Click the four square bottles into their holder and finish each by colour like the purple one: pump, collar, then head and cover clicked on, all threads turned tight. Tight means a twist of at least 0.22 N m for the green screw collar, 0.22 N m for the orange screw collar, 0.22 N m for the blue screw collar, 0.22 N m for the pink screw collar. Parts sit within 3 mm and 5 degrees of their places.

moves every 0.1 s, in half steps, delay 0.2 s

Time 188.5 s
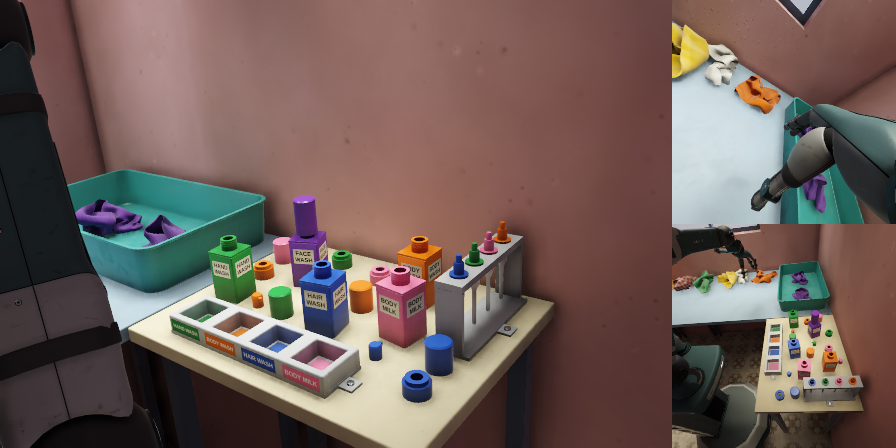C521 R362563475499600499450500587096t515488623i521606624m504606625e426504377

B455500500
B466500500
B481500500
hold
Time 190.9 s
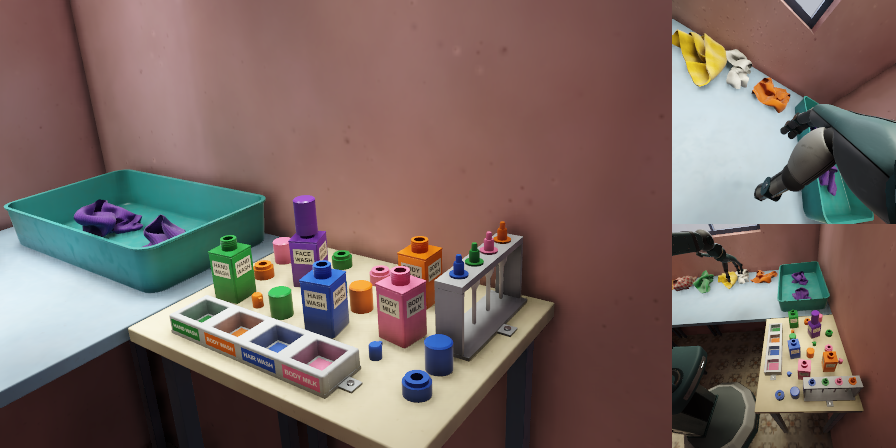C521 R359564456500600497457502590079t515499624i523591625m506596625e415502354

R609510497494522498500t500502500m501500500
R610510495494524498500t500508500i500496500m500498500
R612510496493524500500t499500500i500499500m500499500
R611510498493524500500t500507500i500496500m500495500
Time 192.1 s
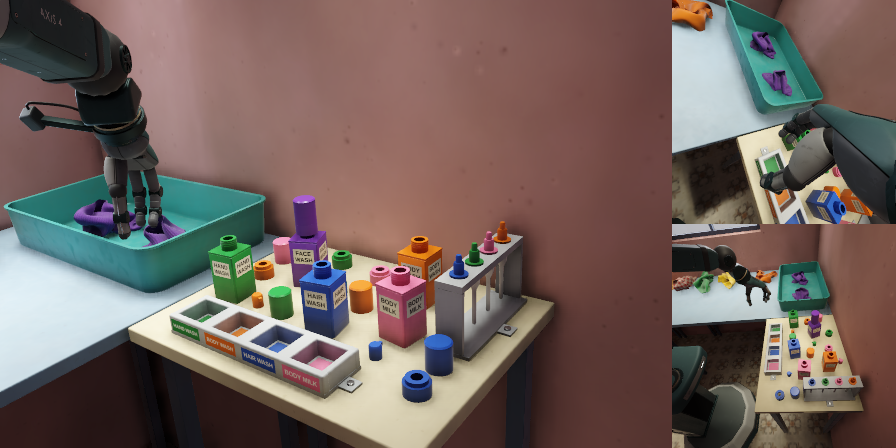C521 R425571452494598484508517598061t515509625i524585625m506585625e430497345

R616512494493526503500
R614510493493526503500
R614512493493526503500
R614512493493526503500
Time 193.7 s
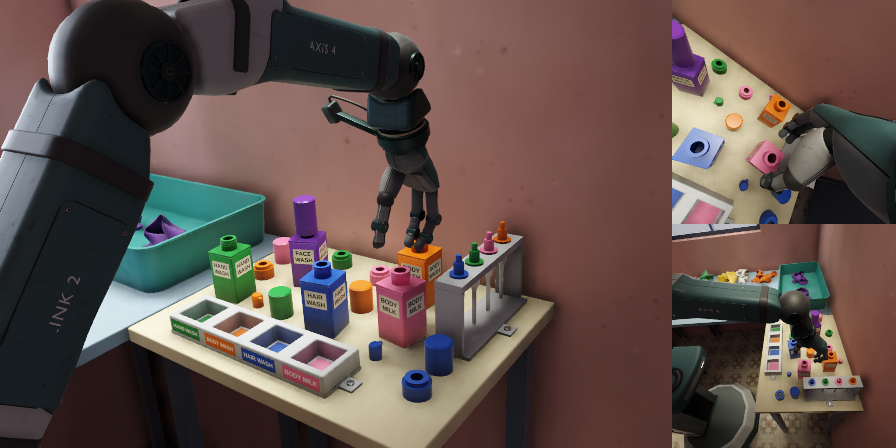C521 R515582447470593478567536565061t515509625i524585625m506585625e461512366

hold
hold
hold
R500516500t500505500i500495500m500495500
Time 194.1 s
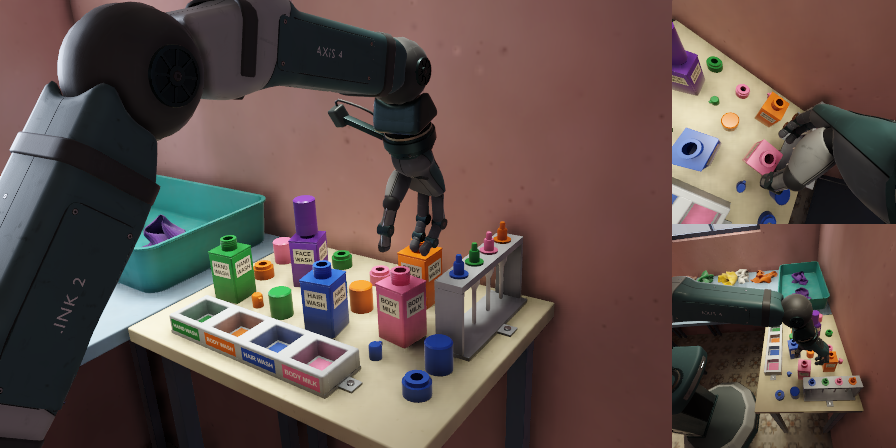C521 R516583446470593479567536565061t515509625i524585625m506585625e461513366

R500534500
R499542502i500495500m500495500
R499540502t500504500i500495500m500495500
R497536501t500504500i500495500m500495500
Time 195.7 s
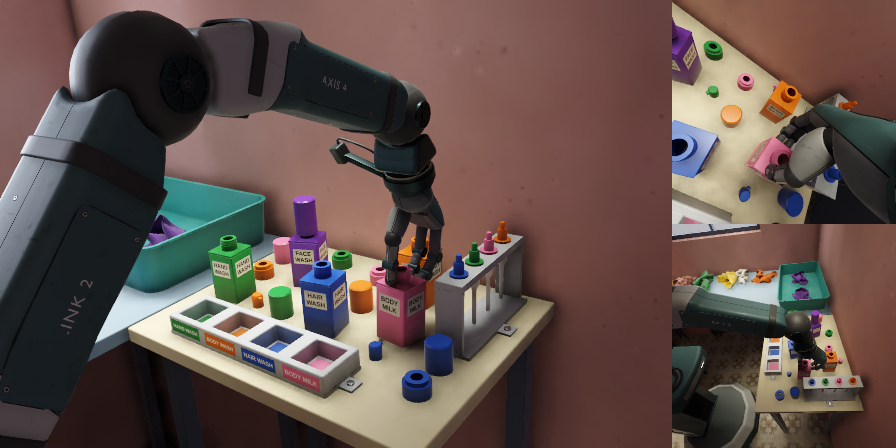C521 R515595447470593479567536565035t515522624i524571625m506572625e462514368

R461434472501494498500t502518496
R441452459501492498500
R427476451501490498500
R422496447501488498500
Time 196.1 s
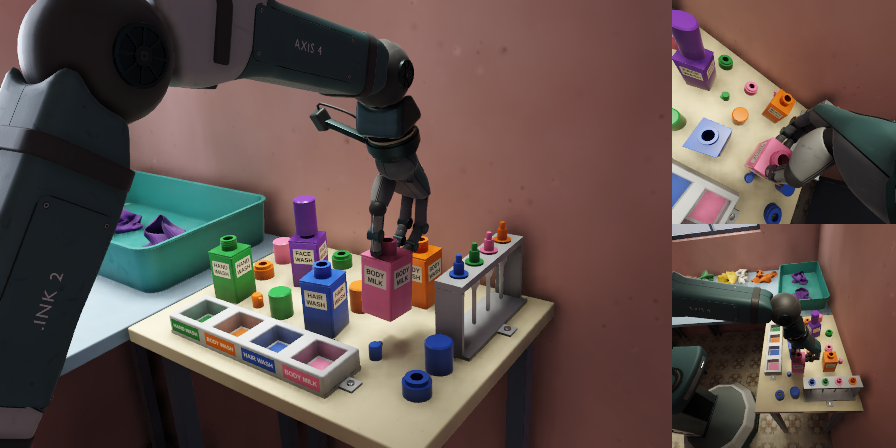C521 R509582442472594479565535567034t515521624i524570626m507571625e457509362

R424506448501488498500
R433512457501490498500
R448514466500492500500
R468512479
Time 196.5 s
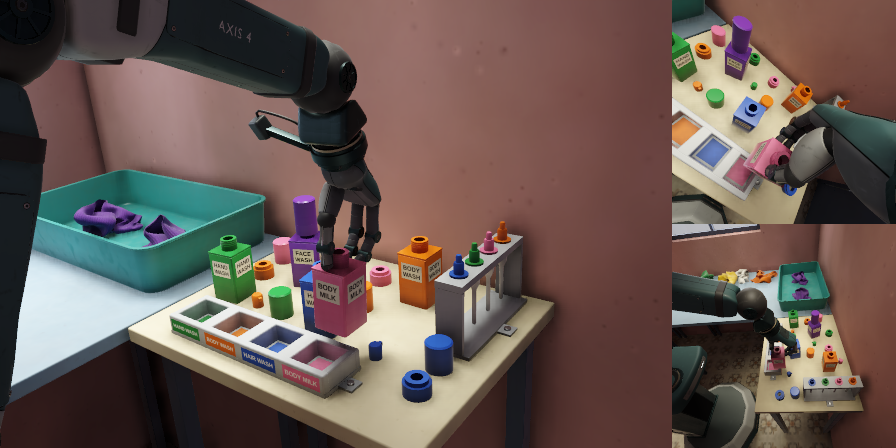C521 R495581432476594478561533572034t515521624i524569625m507571625e446500348

R484510492500498500500
R494506498500498500500
hold
R500502500
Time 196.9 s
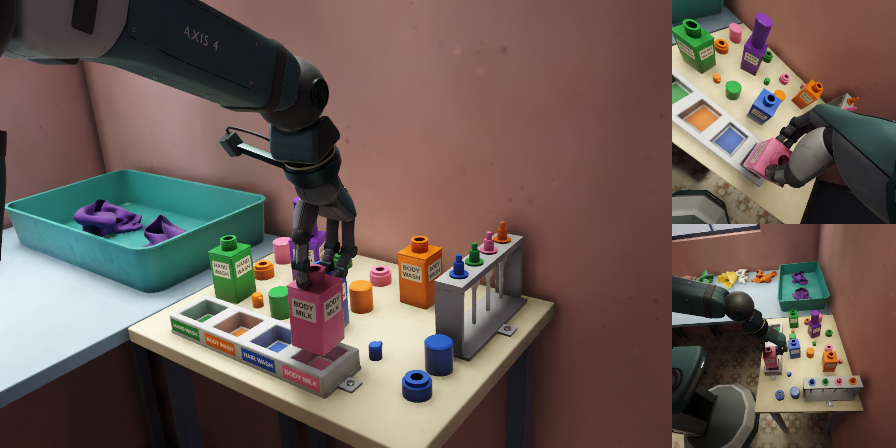C521 R487584427477595477558532575034t515521624i524569625m507571625e441498343

hold
hold
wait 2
R504512498502508501500
R506524494503514502500
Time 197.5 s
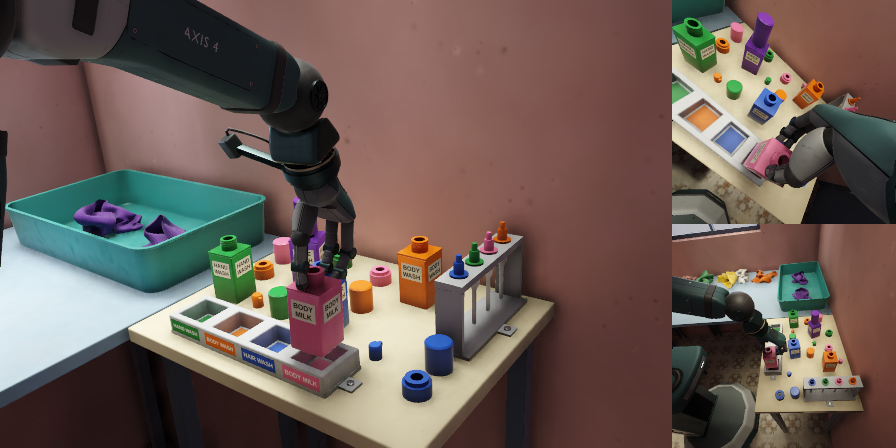C521 R487584427477595477558532575034t515521624i524569625m507571625e441498343

R503530495503510502500
R501530498
R500528500
R500526500
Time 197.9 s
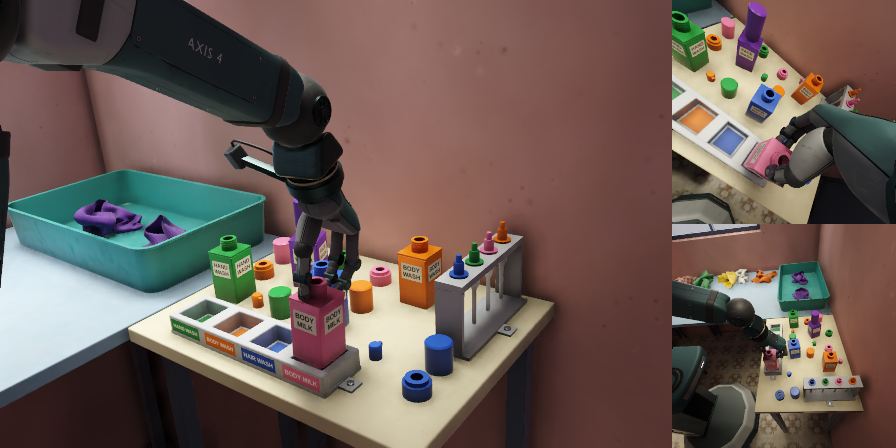C521 R487588426475595480562532572034t515521624i524569625m507571625e442498343

R498516499
hold
R500500500
hold
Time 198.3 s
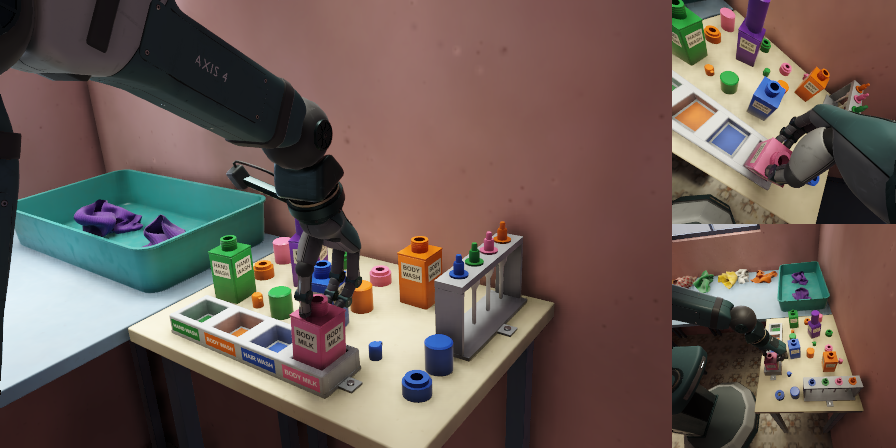C521 R487594426475595480562532572034t515521624i524569625m507571625e443498345

Rt502514497i499493498m499493497
Rt501505499i500498499m500497499
Rt500499500i500501500m500501500
Rt500497500i500503500m500503500
Rt500495500i500505500m500505500
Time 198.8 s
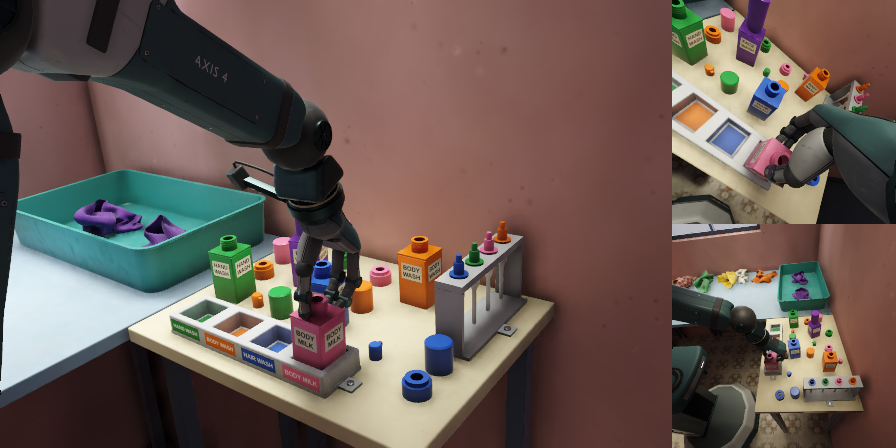C521 R487594426475595480562531572035t516520624i524570625m507571625e443498345

Rt500484500i500518500m500517500
Rt500487500i500515500m500514500
Rt500493500m500509500
Ri500502500
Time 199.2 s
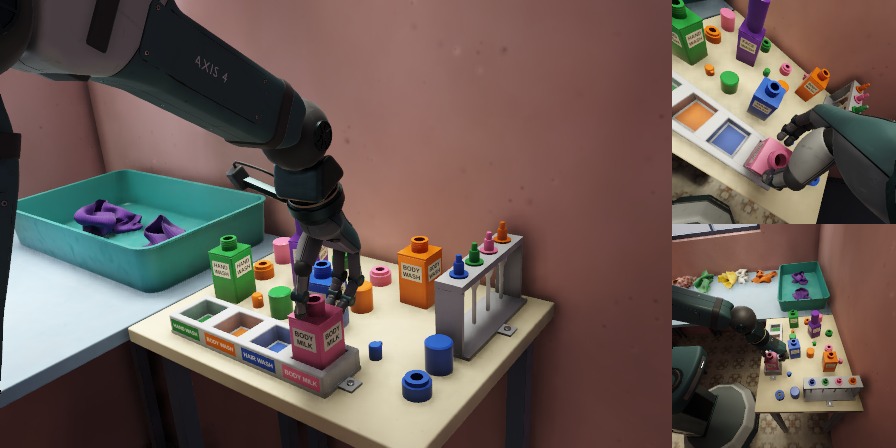C521 R487594426475595480562531572049t516514624i524578626m507579625e443498345

hold
R500496500
R501474503
R502450508
R499438523496494502500
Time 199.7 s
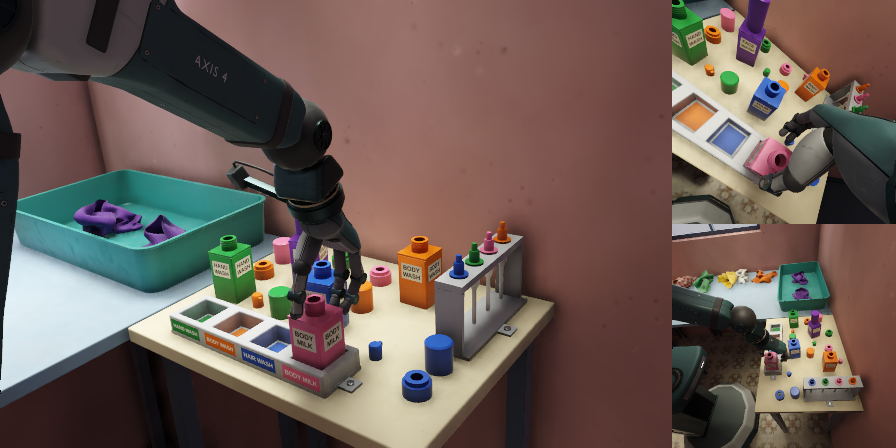C521 R487593426475595480562531572066t515507624i524587626m507587625e442498345

R501438543491490503500
R503456569488484504500
R502476585485480505500
R501496594484480506500
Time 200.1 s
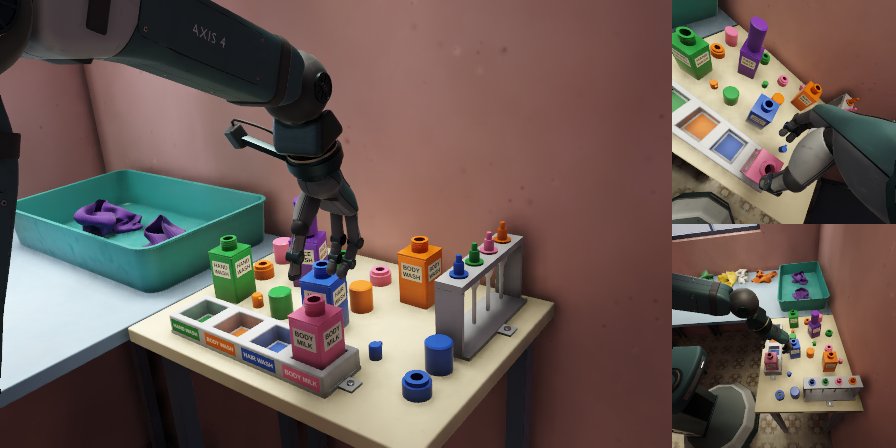C521 R487581431474594477559534573066t515507624i524587626m507587625e443499347

R499512590485482505500
R499524571491486503500
R500528548493490503500
R501522524
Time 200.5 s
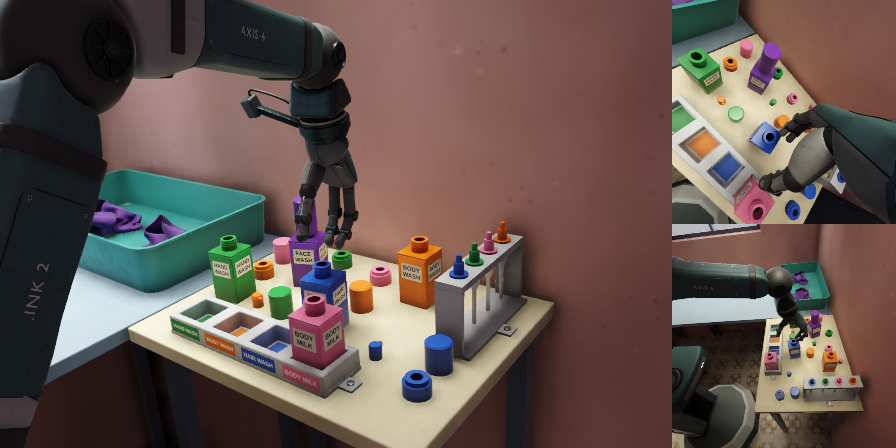C521 R488579450475589462546545576066t515507624i524587626m507587625e451509367

R501514510500498500500
R499506502
hold
R500502500
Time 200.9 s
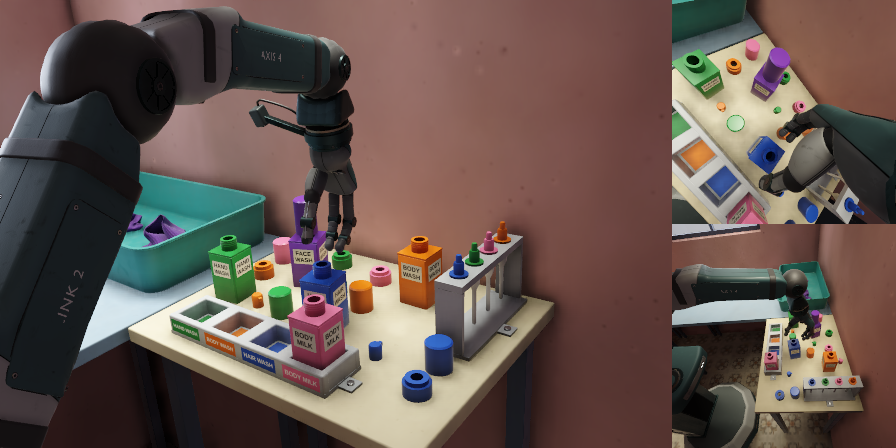C521 R488584457476587458542548577066t515507624i524587626m507587625e454516375

hold
hold
hold
R500516500t500506500i500496500m500495500
R500532500
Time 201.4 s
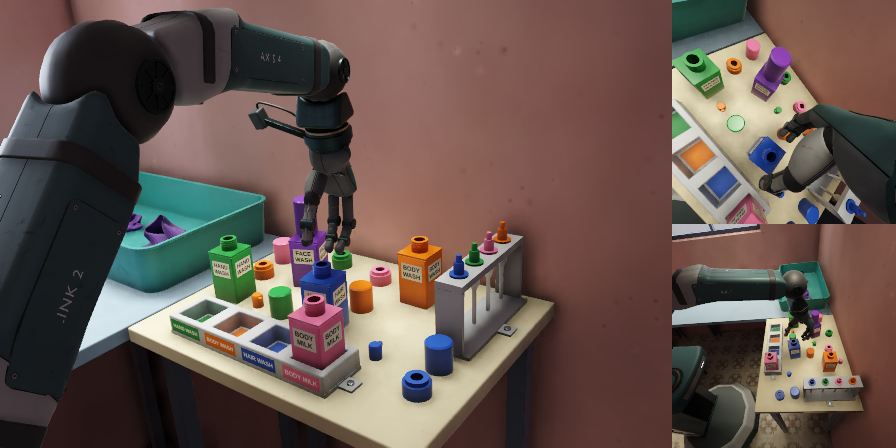C521 R488584457476588458542548577066t515507624i524587626m507587625e454515375

R500542500t500506500i500496500m500495500
R499542497t500505500i500496500m500495500
R499538497i500495500m500495500
R500530500t499504500i500495500m500495500
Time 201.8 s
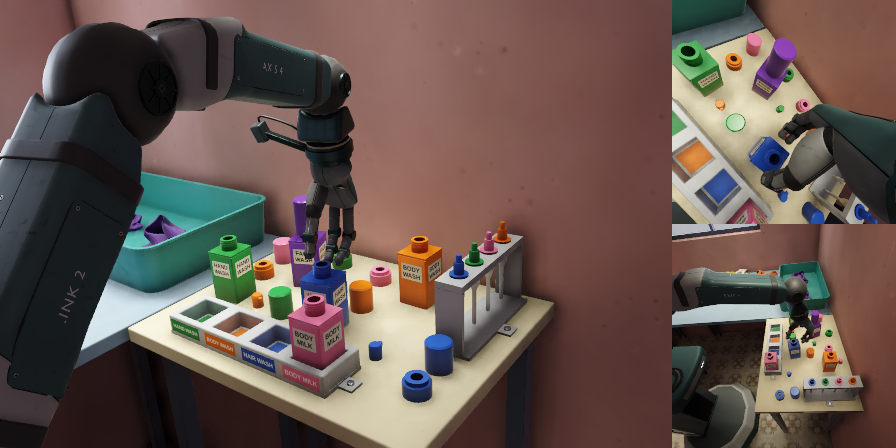C521 R488590457476588458542548577056t516512624i524583626m507583625e454516375

R500518500t499504500i500495500m500495500
Ri500495500m500495500
Rt500499500i500494500m500495500
Ri500494500m500500499
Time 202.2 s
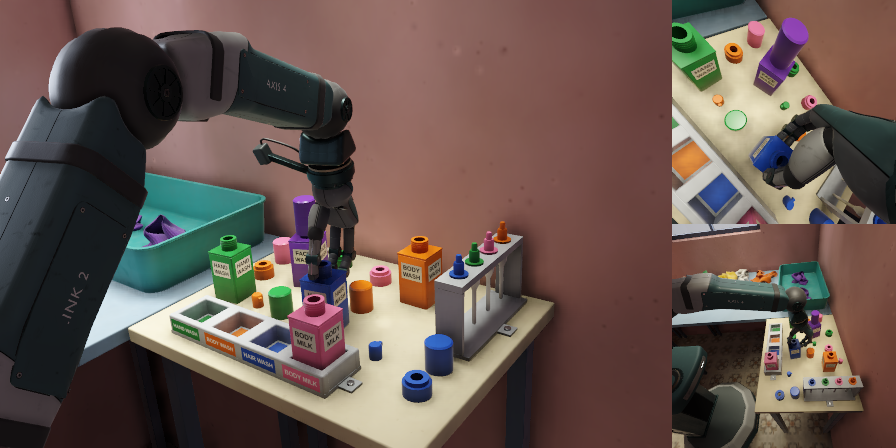C521 R488597456476588458542548577046t515516624i524578626m507577625e454517376

Rt500504499i500498499m500498499
Rt501513498i499497499m500495498
Rt502520497i499494499m499491498
R500496500t502519497i499492499m499491498
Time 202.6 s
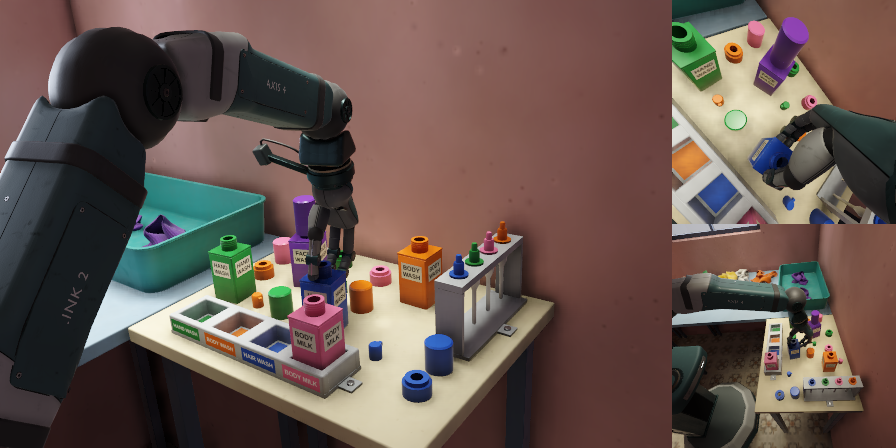C521 R488597456476588458542548577043t515515624i524573626m507574625e454517376

R500474500i499490498m499489497
R499448497t501518497i499489498m500488497
R494428491500502500500m500487497
R489424484502506501500t501518496
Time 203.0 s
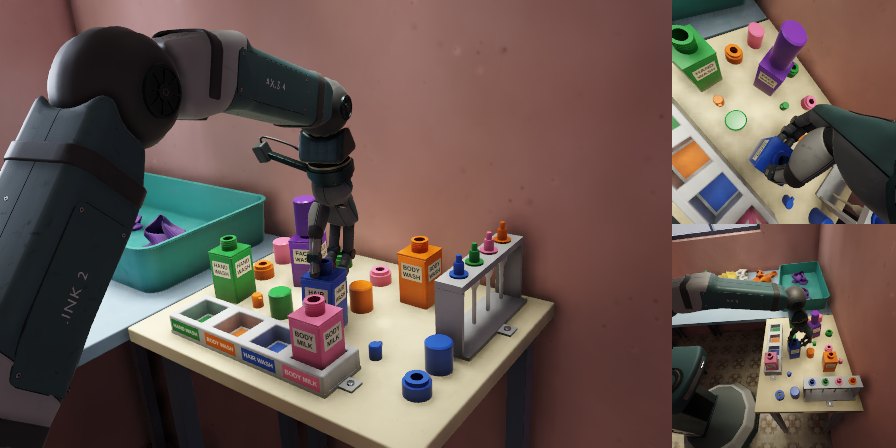C521 R488595457476588458542548577037t515521624i524573626m506574625e454517376

R477432469506508499500
R464450453508512498500
R454480439510516499500
R450510434512516500500
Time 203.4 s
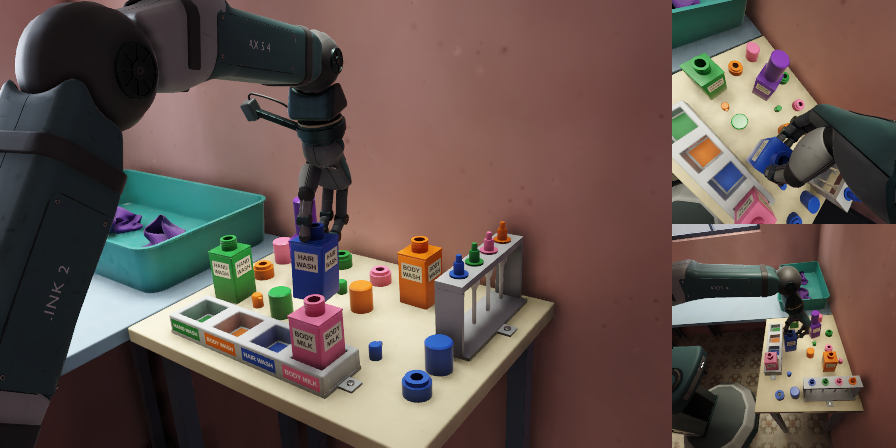C521 R485579453475589461545546576037t515520624i524572625m506573626e451510369

R459528445510512499500
R473534464507508500500
R488530482502506501500
R494518494
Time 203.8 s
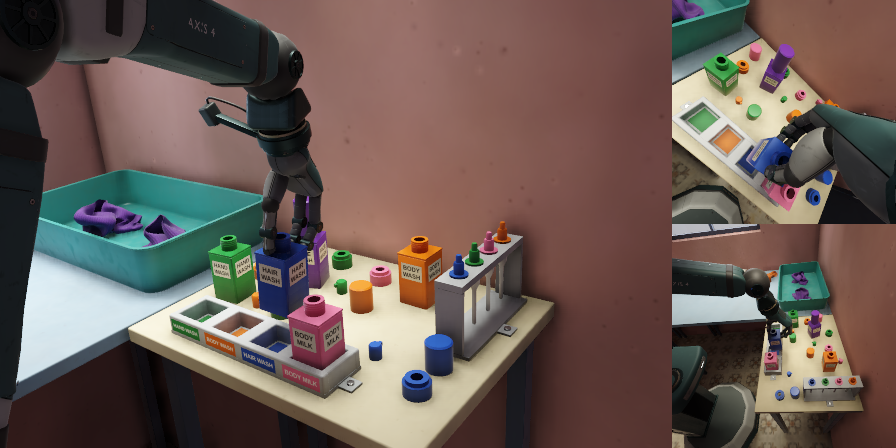C521 R475580440472592472554539575037t515520624i524572625m506573626e442500352

R498508499
hold
hold
R502500501
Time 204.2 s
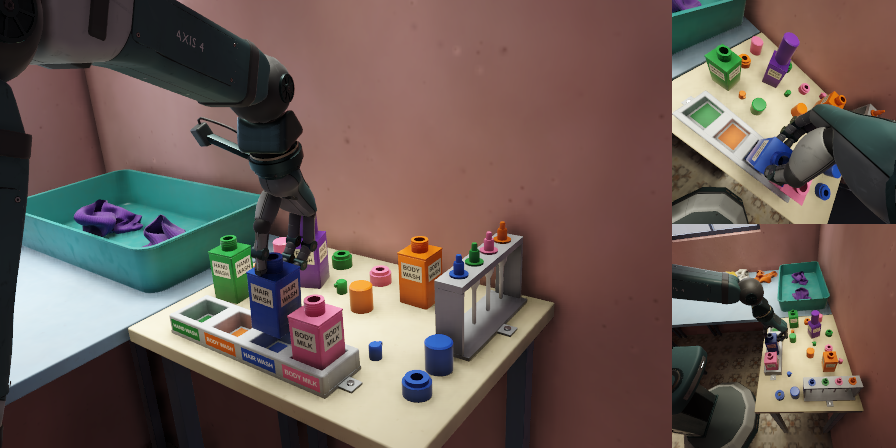C521 R473584438471592473555539574037t515520624i524572625m506573626e441500350

hold
hold
hold
R499510497499504502500
R499520497497510505500
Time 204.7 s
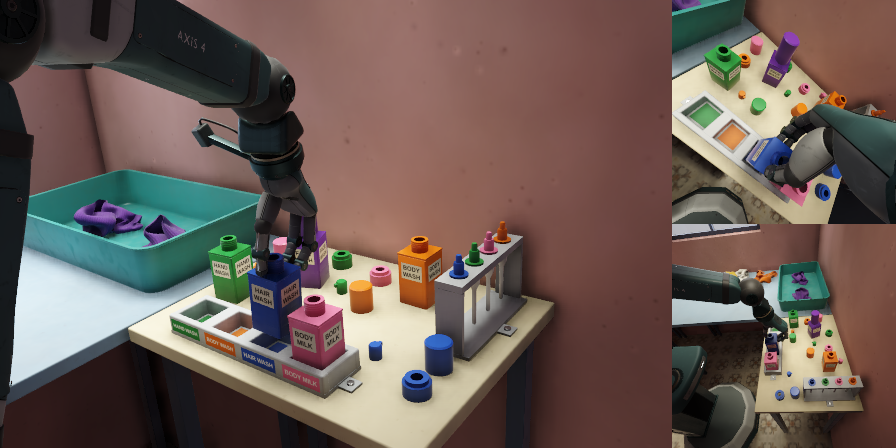C521 R473584438471592473555539574037t515520624i524572625m506573626e441500351

R500522500
R500522500t500518496m500488496
R500522500500500500500
R500522500
